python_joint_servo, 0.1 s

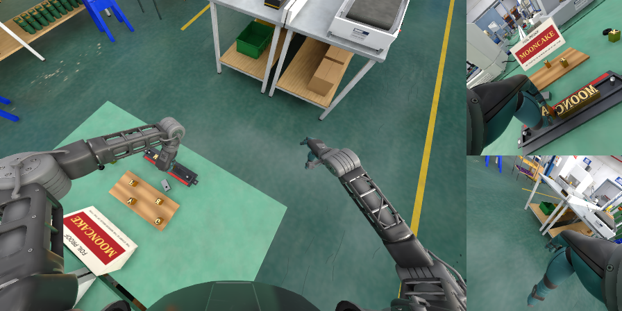R joints -4 50 -13 117 28 -63 33, 479 -330 900, 0 0 -100, 100 0 0, 96, tips 15 -12 123, 21 106 124, 4 106 125, -13 107 122. L joints 75 42 -106 87 -90 99 17, 433 295 868, 0 1 -100, 86 -52 -1, 11, tips 16 -27 124, 16 -63 125, 6 -45 63, -10 -43 56. Torso joints 428. Camera 216 0 1566, 36 0 -93, 0 -100 0
right.servo_j([-0.068, 0.878, -0.224, 2.047, 0.495, -1.092, 0.569])
right.gripper.move(0.096)
right.move_thumb(0.015, -0.012, 0.123)
right.move_index(0.021, 0.106, 0.124)
right.move_middle(0.004, 0.106, 0.125)
right.move_ring(-0.013, 0.107, 0.122)
left.servo_j([1.304, 0.736, -1.852, 1.522, -1.576, 1.732, 0.288])
left.gripper.move(0.011)
left.move_thumb(0.016, -0.027, 0.124)
left.move_index(0.016, -0.063, 0.125)
left.move_middle(0.006, -0.045, 0.063)
left.move_ring(-0.010, -0.043, 0.056)
torso.move(0.428)

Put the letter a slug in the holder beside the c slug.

right.servo_j([-0.069, 0.878, -0.224, 2.047, 0.495, -1.091, 0.569])
left.servo_j([1.291, 0.729, -1.855, 1.503, -1.583, 1.718, 0.278])
left.gripper.move(0.000)
left.move_thumb(0.018, -0.045, 0.119)
left.move_index(0.018, -0.046, 0.120)
